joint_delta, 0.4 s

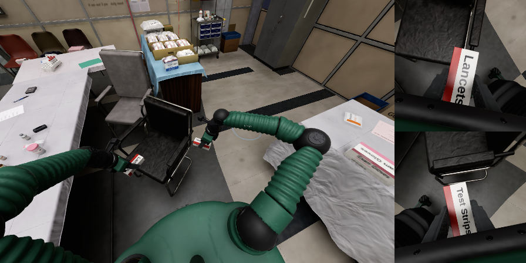R joints 69 66 88 115 113 -60 -4, 496 -195 195, 21 23 -95, 74 -67 0, 40. L joints 35 23 29 117 13 31 -68, 496 195 194, 24 -27 -93, -75 -67 0, 45. Torso joints 627. Base. Camera 105 -21 848, 58 -21 -79, -34 -94 0

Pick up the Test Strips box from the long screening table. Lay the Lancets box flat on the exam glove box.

R503500501502501500499491 L501497501503502498500492 B563408365
